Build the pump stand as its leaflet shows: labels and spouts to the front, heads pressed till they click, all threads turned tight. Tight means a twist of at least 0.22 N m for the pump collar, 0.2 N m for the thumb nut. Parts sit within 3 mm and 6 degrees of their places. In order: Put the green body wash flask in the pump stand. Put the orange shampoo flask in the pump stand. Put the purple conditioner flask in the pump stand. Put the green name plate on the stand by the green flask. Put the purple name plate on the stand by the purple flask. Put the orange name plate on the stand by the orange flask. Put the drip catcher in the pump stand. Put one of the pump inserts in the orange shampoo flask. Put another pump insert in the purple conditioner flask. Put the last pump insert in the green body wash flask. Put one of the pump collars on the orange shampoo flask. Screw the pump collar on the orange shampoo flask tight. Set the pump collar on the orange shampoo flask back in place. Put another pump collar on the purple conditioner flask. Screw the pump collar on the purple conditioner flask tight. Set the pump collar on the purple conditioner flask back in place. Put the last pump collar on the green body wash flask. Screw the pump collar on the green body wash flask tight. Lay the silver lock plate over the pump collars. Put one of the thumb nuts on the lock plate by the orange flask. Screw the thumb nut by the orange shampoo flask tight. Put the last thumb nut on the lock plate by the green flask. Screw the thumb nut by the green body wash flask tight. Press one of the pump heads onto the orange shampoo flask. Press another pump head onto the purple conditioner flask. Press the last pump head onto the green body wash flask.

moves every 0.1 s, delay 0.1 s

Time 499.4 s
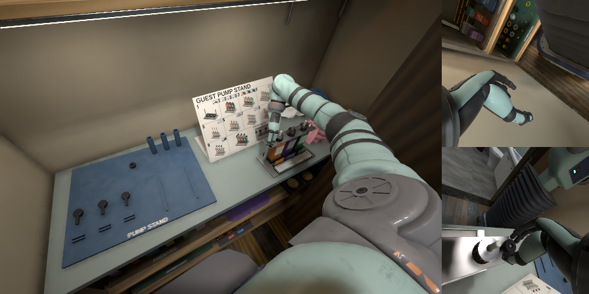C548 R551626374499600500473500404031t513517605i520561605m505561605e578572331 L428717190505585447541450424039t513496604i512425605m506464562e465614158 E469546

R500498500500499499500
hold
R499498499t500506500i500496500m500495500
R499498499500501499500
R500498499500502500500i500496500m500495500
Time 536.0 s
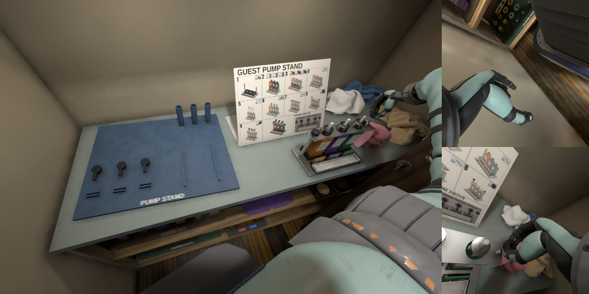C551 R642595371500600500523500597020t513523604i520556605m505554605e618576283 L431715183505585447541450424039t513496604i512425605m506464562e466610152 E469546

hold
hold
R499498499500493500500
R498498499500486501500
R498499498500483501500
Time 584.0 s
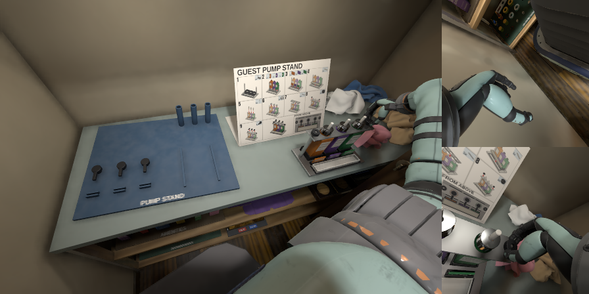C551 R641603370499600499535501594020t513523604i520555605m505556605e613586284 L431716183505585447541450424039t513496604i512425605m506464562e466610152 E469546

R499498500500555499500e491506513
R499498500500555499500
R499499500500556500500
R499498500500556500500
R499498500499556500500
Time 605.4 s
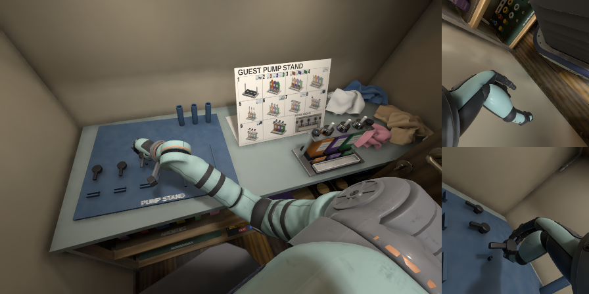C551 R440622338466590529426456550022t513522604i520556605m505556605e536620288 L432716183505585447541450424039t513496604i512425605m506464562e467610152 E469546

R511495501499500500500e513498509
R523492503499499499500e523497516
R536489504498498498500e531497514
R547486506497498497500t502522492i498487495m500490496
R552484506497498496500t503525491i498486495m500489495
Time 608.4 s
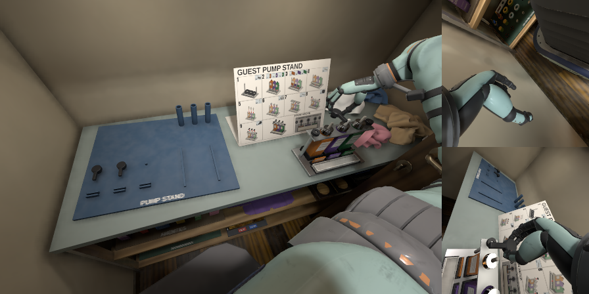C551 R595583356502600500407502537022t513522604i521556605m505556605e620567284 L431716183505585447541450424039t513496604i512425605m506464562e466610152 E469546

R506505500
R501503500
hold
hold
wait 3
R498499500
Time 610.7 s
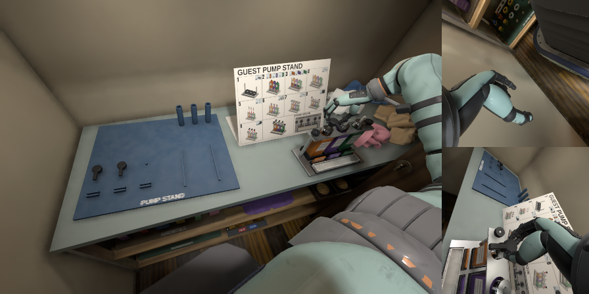C551 R597592357503600500408503539022t512521604i520555605m505556605e619572283 L432716183505585447541450424039t513496604i512425605m506464562e467610153 E469546

hold
hold
R499496499
R499494500500501500500
R499494500
hold
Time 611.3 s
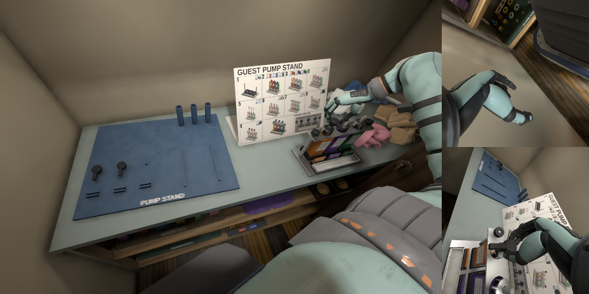C551 R597592357503600499408503540022t512521604i521556605m505556605e619572283 L431715183505585447541450424039t513496604i512425605m506464562e466610152 E469546

hold
R498498499t502515496i498492498m500493498
R498500499t500501500i500499500m500499500
Rt500499500i500501500m500501500
Rt500499500i500501500m500502500
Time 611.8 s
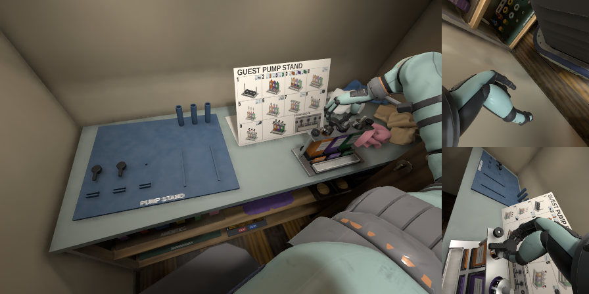C551 R596592357503600500408503540025t512519605i521557606m505556605e619572283 L431716183505585447541450424039t513496604i512425605m506464562e466610152 E469546

Rt500499500i500502500m500502500
R500497500t500498500i500503500m500503500
R499489500t500492500i500508500m500508500
R498480499t501493500
R492470499t501496500
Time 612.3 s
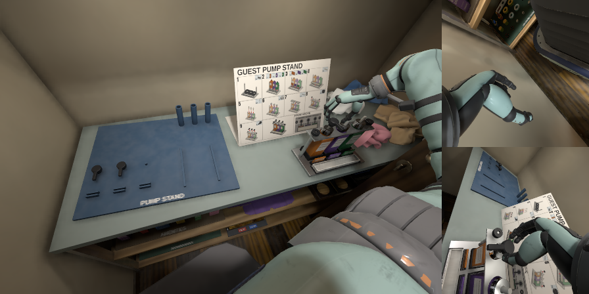C551 R597588357503600500408503540039t512513605i521564606m505565606e620569283 L431715183505585447541450424039t513496604i512425605m506464562e466610152 E469546

R484465498500501500500i499502500e502482506
R471475496
R460490495
R452502494
R447509494500500501500
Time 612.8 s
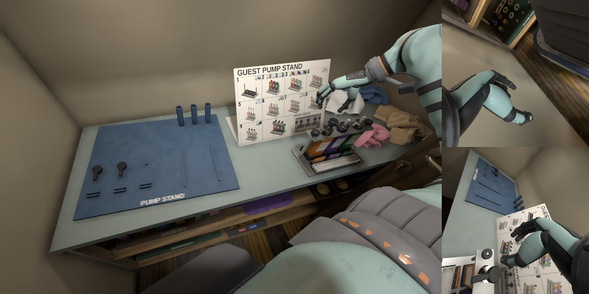C551 R580579355504600500409504541042t513512605i520566606m505566606e620565286 L431716183505585447541450424039t513496604i512425605m506464562e466610153 E469546

R446512493
R446513493500501501500e493508512
R445513493
R445512493
R446512493
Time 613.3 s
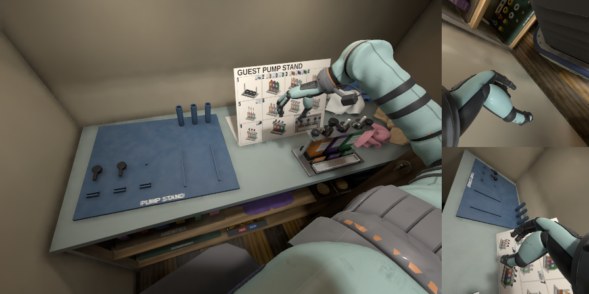C551 R551586351504600499409504542042t513512605i520566606m505566606e616565293 L432716183505585447541450424039t513496604i512425605m506464562e466610152 E469546

R446513493501501502500e487499523
R445512493e485498526
R445512493e480498530
R446512493500500502500e474505532
R446512492e469513532
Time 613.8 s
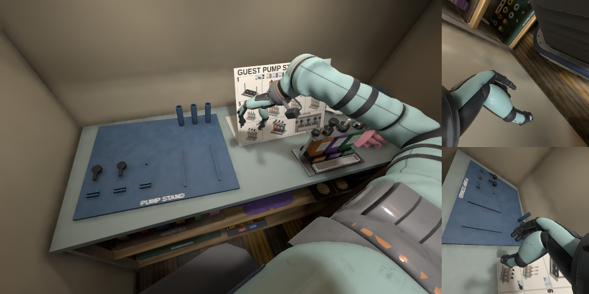C551 R522594348503600499410503543042t513512605i520566606m505566606e606564309 L432716183505585447541450424039t513496604i512425605m506464562e467610152 E469546

R445512493e463520532
R445512493e458525530
R445512492500501502500e454527526
R445511492e451526522
R445511492e449523518
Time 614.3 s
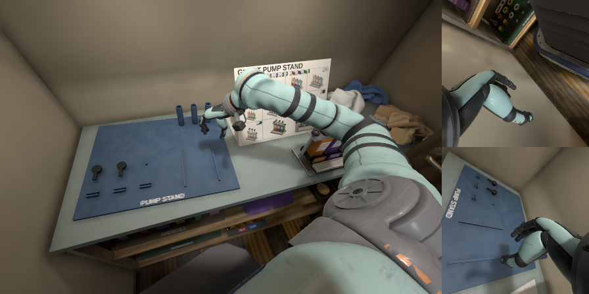C551 R493601344502600498410502544042t513512605i520566606m505566606e583576324 L432716183505585447541450424039t513496604i512425605m506464562e467610152 E469546

R445512492501500501500e448521514
R445512492e447520510
R446512492
R446512492501501501500
R446512492
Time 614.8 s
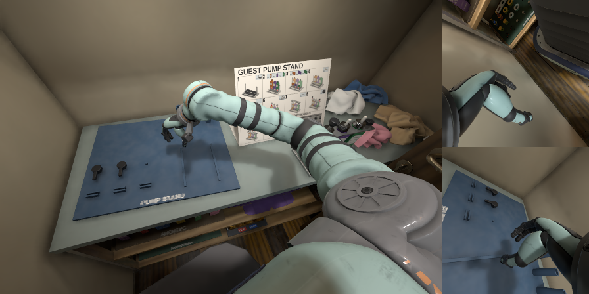C551 R464608340501600499410502544042t513512605i520566606m505566606e555584329 L432715183505585447541450424039t513496604i512425605m506464562e467610152 E469546

R446512492
R446512492
R446512491501500501500
R447512491501501501500
R451511492
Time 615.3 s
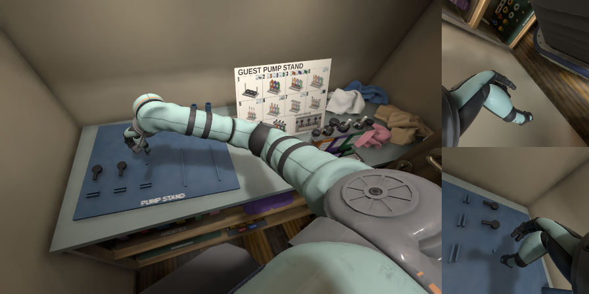C551 R435616336502600498411502545042t513512605i520566606m505566606e527586325 L432716183505585447541450424039t513496604i512425605m506464562e467610152 E469546

R456509493
R467506495
R479504496501500502500
R489502498
R495500499501500501500
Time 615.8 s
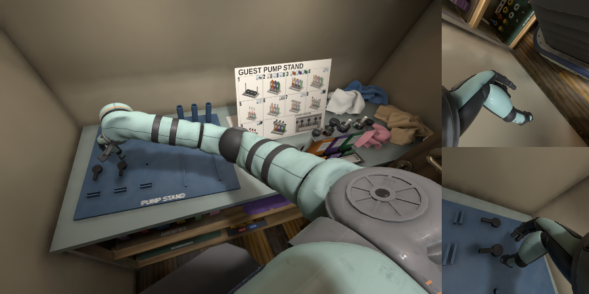C551 R419620334500600499411501546042t513512605i520566606m505566606e513585320 L432716183505585447541450424039t513496604i512425605m506464562e468610152 E469546

hold
hold
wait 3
R503499499
hold
hold
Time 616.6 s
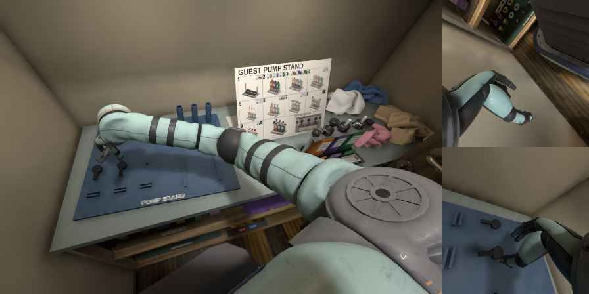C551 R419620334500600499411500546042t513512605i520566606m505566606e513585320 L432716183505585447541450424039t513496604i512425605m506464562e467610152 E469546

R501498500
hold
R501499500
R501506500
R501514499
R501519500501500500500
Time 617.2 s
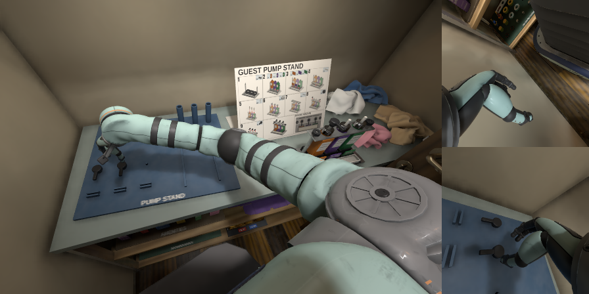C551 R419624334500600499411500546042t513512605i520566606m505566606e513586319 L432716183505585447541450424039t513496604i512425605m506464562e467610152 E469546

R501521500
R502518500
R501513499
R501508499
R501504499
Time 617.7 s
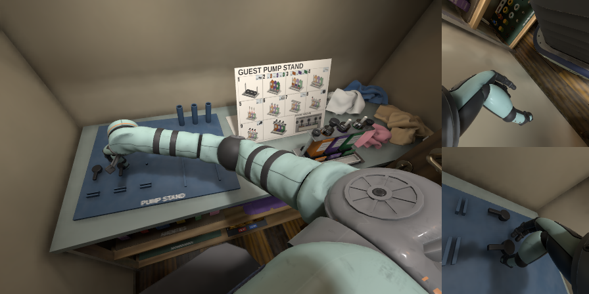C551 R419633334500600500411500546042t513512605i520566606m505566606e513589317 L432716183505585447541450424039t513496604i512425605m506464562e467610152 E469546

hold
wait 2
Rt500506500i500495500m500495500
hold
Ri500494500m501495500
Rt500505500i500494500m501494500
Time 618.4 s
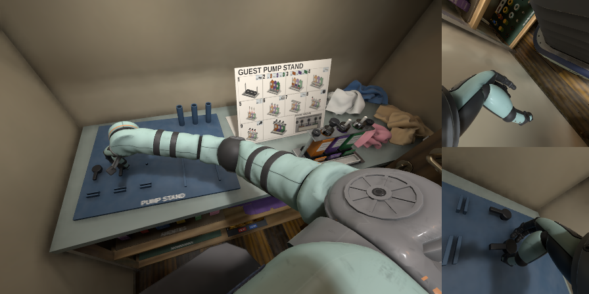C551 R419633334500600500411500546033t513516605i520562606m505562606e513590317 L432716183505585447541450424039t513496604i512425605m506464562e467610152 E469546

Rt500504500i500494500m500494500
Rt500504500i500494500m500494500
Rt500501499i500498499m500499499
Rt501512497i499494498m500495497
Rt502523493i499489496m499490495
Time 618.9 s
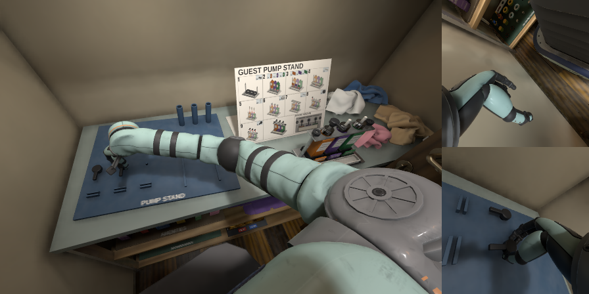C551 R419633334500600500411500546026t513519605i520557606m506557606e513589317 L432716183505585447541450424039t513496604i512425605m506464562e467610152 E469546

Rt503530489i498485495m499486494
hold
hold
R501496500i498485495
R501493500
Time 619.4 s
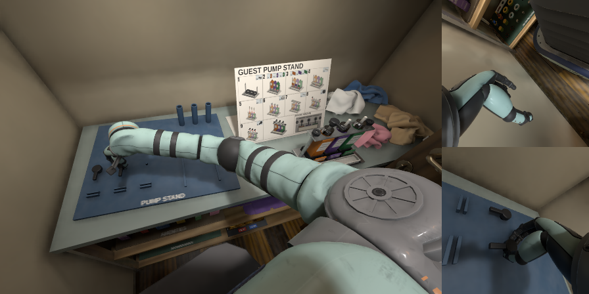C551 R419633334500600500411500546022t513521604i520556605m505556605e513589317 L432716183505585447541450424039t513496604i512425605m506464562e467610152 E469546

R501486500
R501478499
R501477499
R501481500
R501487500
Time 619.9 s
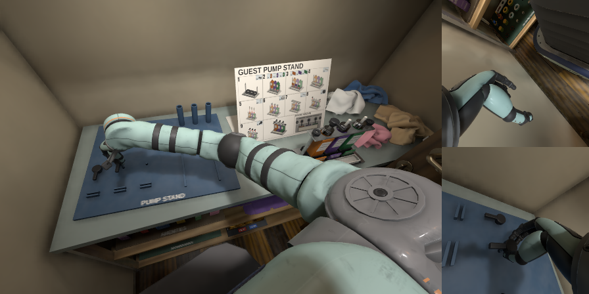C551 R419625334500600500411500546022t513521604i520556605m505556605e513587319 L432716183505585447541450424039t513496604i512425605m506464562e467610152 E469546

R501491500
hold
hold
R501498499
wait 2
R502489500
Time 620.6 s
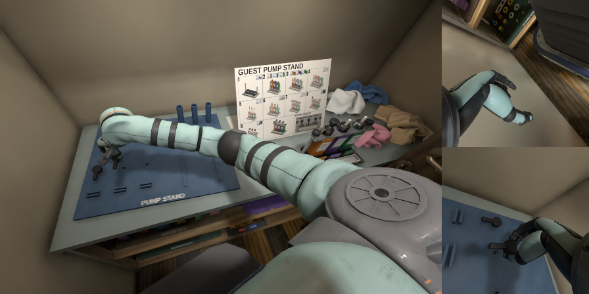C551 R419622334500600500411500546022t513521604i520556605m505556605e513586319 L432716183505585447541450424039t513496604i512425605m506464562e467610152 E469546

R504478500
R510465500
R519458502
R532460504
R543468505
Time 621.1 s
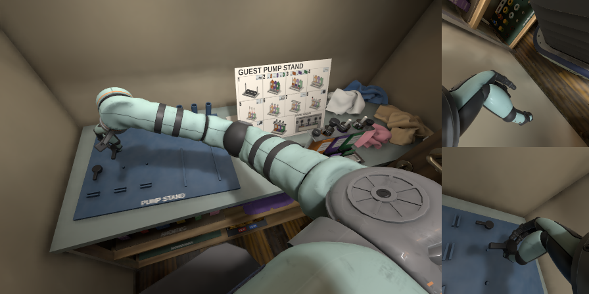C551 R427605335500600501411499546022t513521604i520556605m505556605e519581325 L432716183505585447541450424039t513496604i512425605m506464562e468610152 E469546

R551479506499499500500
R555487507
R556491507499499499500
R556492507
R556493507500499499500
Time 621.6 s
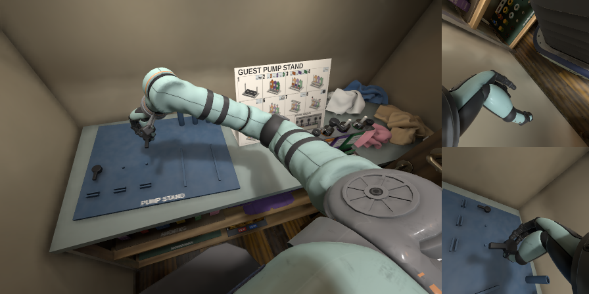C551 R455597339499600500411499545022t513521604i520556605m505556605e545582331 L432715183505585447541450424039t513496604i512425605m506464562e467610152 E469546

R556493507
R556493507499499499500t501528489m500487495
R556492507
R556492507499499499500e553490487
R556493506e552490482
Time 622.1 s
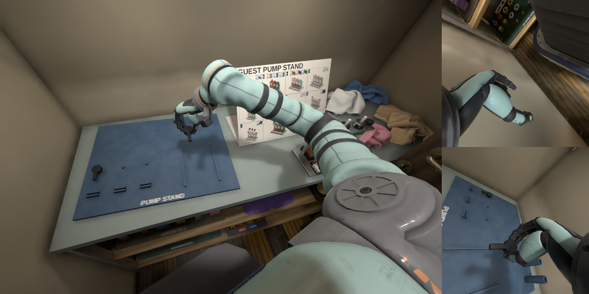C551 R485594343499600500410499543022t512522604i520556605m506557605e575577328 L432715183505585447541450424039t513496604i512425605m506464562e467610152 E469546

R555493506499499499500e551487478
R555492507e549484475
R556492507500499499500e546485471
R556493507t504528489m499486495e542487468
R555492507500499499500e536490467
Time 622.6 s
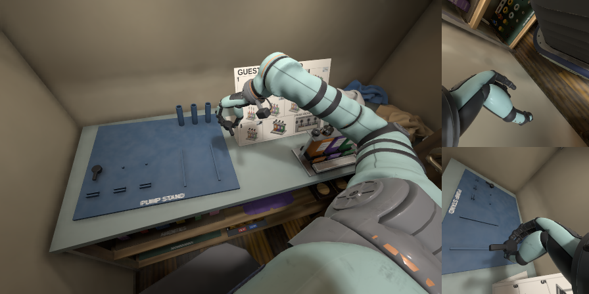C551 R515591348499600500409499542022t511522604i520555605m506557605e601571313 L432716183505585447541450424039t513496604i512425605m506464562e467610152 E469546

R555492507e529495468
R555492507499499499500e524500469
R555493507e519502472
R554493507500499498500e516502474
R554493507e513501477
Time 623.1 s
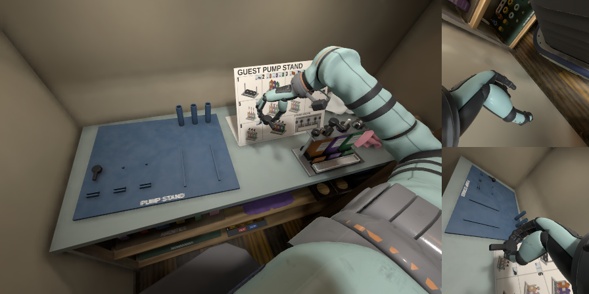C551 R545587352499600500408499540022t511522604i520556605m505557605e613572296 L432715183505585447541450424039t513496604i512425605m506464562e467610152 E469546

R555492507t505528489i497485495e511499480
R555492507499499499500e509498484
R555492507e507495488
R555492508e506493491
R554492508500499498500
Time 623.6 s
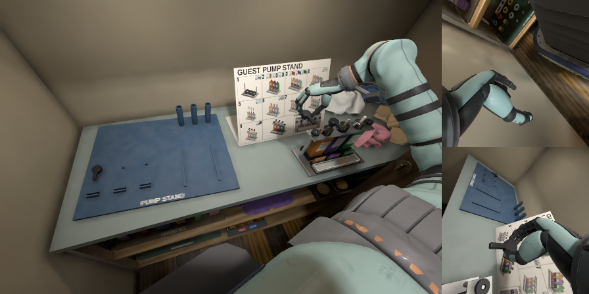C551 R575584356499600499408499538022t513521604i519556605m505556605e617571288 L431716183505585447541450424039t513496604i512425605m506464562e466610153 E469546

R554492507
R555493507
R554495507500499499500
R551498507
R545501506
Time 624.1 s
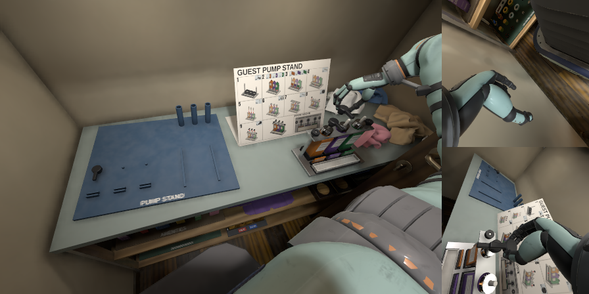C551 R605581360499600499407499536022t513521604i519556605m505556605e619564289 L431716183505585447541450424039t513496604i512425605m506464562e466610152 E469546

R532506504
R517509502
R507507500
R501503500
R499501500
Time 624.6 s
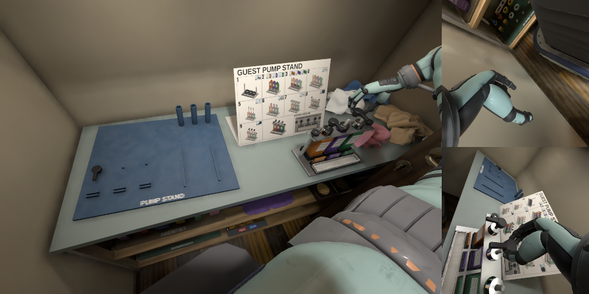C551 R614585361500600499407500536022t513521604i519556605m505556605e618563290 L431716183505585447541450424039t513496604i512425605m506464562e466610152 E469546

hold
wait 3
Rt502528489
R498498499
R497498499
hold
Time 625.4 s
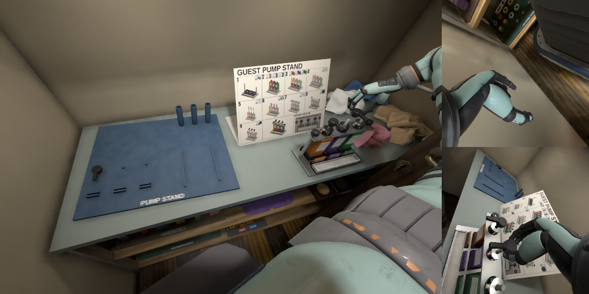C551 R614585361500600499407500537022t513521604i519556605m505556605e618564290 L431716183505585447541450424039t513496604i512425605m506464562e466610152 E469546

hold
R499504502499500500500
R498509503e496508505
R498510502
R498509500
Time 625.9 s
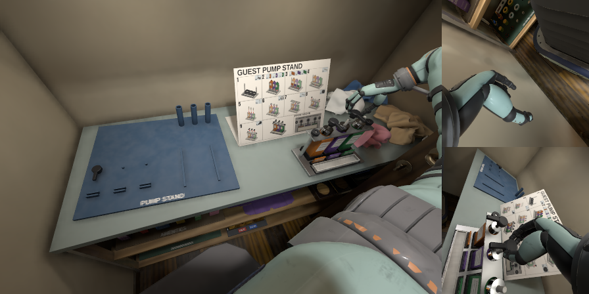C551 R614588362500600498407500536022t513521604i519556605m505556605e617566291 L431716183505585447541450424039t513496604i512425605m506464562e466610152 E469546

R499508499
R499507500
R499508500
R499509500
R500509500
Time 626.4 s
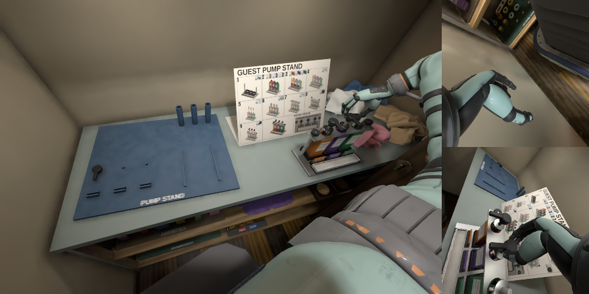C551 R613592362500600499407500536022t513521604i519556605m505556605e617569292 L432716183505585447541450424039t513496604i512425605m506464562e467610153 E469546

R500507500
R500501501
R500498500
Rt501528489
R499498500
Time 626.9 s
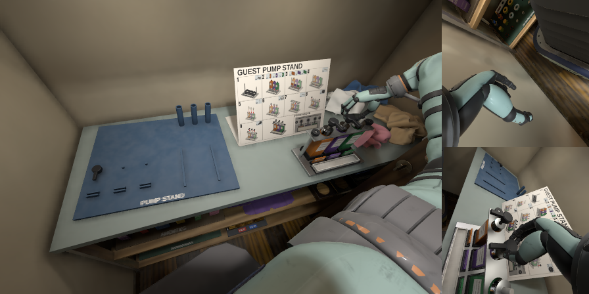C551 R614592362500600499407500537022t513521604i519556605m505556605e617569291 L432716183505585447541450424039t513496604i512425605m506464562e466610153 E469546

hold
hold
R499496499
R499494499
R499494499
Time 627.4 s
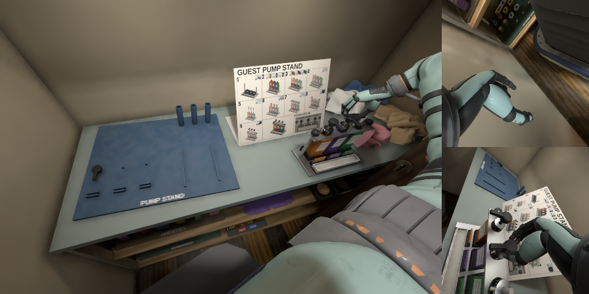C551 R614592362500600499407501537022t512521604i519556605m505556605e617568291 L431716183505585447541450424039t513496604i512425605m506464562e466610152 E469546

hold
hold
R498498499t501515496i499492498m500493498
R498499500t500501500i500499500m500499500
R499499500t500499500i500501500m500501500
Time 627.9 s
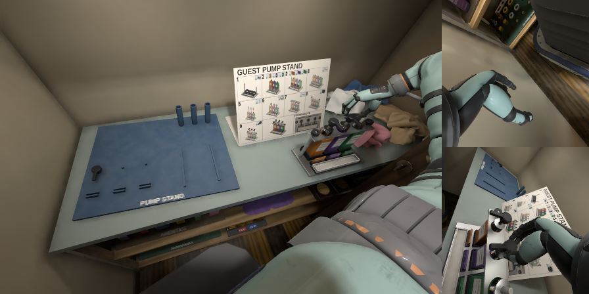C551 R613592362500600499407500536023t512521604i519556605m505557606e617568291 L431716183505585447541450424039t513496604i512425605m506464562e466610152 E469546

Rt500499500i500502500m500502500
Rt500499500i500502500m500502500
R499498499t500498500i500503500m500502500
R499490499t501493500i500508500m500507500
R497480499500501500500t501493500m500507499
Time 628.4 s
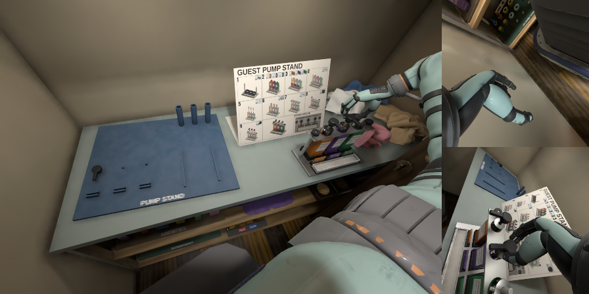C551 R613591362500600499407500537030t512518604i520560606m505560606e617567291 L431716183505585447541450424039t513496604i512425605m506464562e466610152 E469546

R491473499t501495500
R482471498
R468479497500501500500
R455490496
R449496495500502500500e499512497
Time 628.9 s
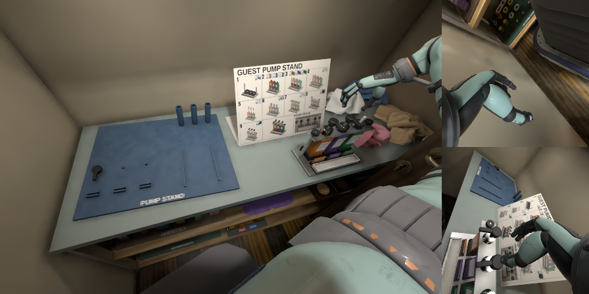C551 R603580361501600499408501538042t513512604i520566606m505566605e619563289 L431716183505585447541450424039t513496604i512425605m506464562e466610152 E469546

R446498495
R445499495500502501500
R444499495
R444499494500502501500
R445498494500502501500e494501512
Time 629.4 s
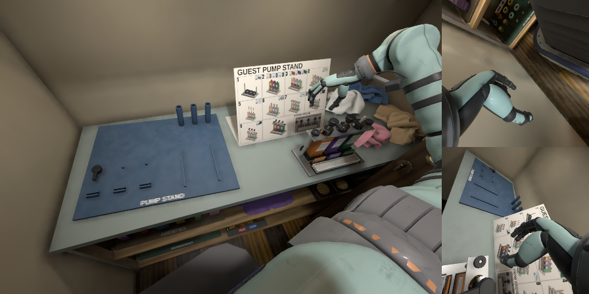C551 R574579358501600499409502541042t513512604i520566606m505567605e618565291 L432715183505585447541450424039t513496604i512425605m506464562e466610152 E469546

R445498495500502502500
R445499495500502502500
R445499495
R445498495501502501500
R444498495e485484525
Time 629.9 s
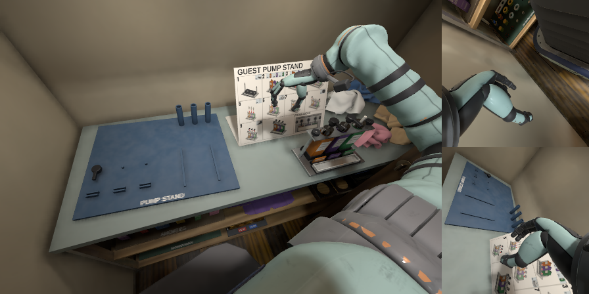C551 R545579355501600498411502545042t513512604i520566606m505567605e613559301 L432715183505585447541450424039t513496604i512425605m506464562e467610152 E469546

R444498494501502501500
R445498494
R445499495500502502500e473494532
R445498496500502502500e466508535
R444498495501502502500e460515535
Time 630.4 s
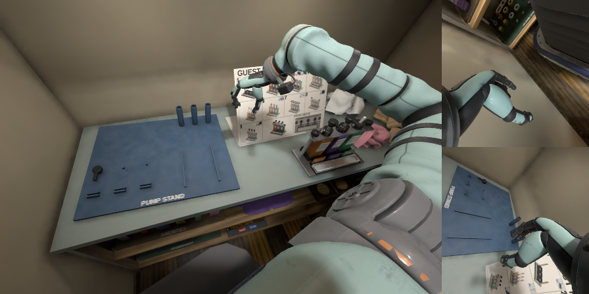C551 R515579353501600498412502548042t513512604i520566606m505567605e599553318 L432715183505585447541450424039t513496604i512425605m506464562e467610152 E469546

R444497495501502501500e453515534
R444497494501502501500e449514531
R444497494501502501500e448511526
R445498494e448508521
R444498494501502501500e446507517
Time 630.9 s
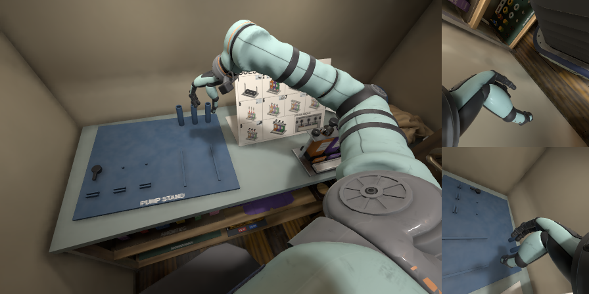C551 R486579350501600498414501551042t513512604i520566606m505567605e572559334 L432716183505585447541450424039t513496604i512425605m506464562e467610152 E469546

R444498494
R445498494501502501500
R445498494501502501500
R445498494501502501500
R446497493
